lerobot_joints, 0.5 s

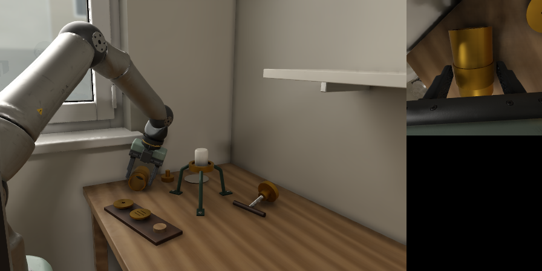R joints 43 49 -11 81 -146 -58 -41, 484 -413 36, 24 25 -94, -46 -82 -34, 67. Torso joints 531. Base. Camera -499 -80 411, 84 -49 -22, -50 -86 2
{"j1.pos": 43.0, "j2.pos": 48.8, "j3.pos": -11.4, "j4.pos": 81.3, "j5.pos": -145.5, "j6.pos": -58.5, "j7.pos": -41.4, "grip.pos": 61, "t1.pos": 530.9, "forward.pos": 0.0, "left.pos": 0.0, "turn_left.pos": 0.0}

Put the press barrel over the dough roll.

{"j1.pos": 43.0, "j2.pos": 49.0, "j3.pos": -11.4, "j4.pos": 81.4, "j5.pos": -145.4, "j6.pos": -58.2, "j7.pos": -41.5, "grip.pos": 45, "t1.pos": 530.9, "forward.pos": -0.2, "left.pos": 0.0, "turn_left.pos": 0.0}
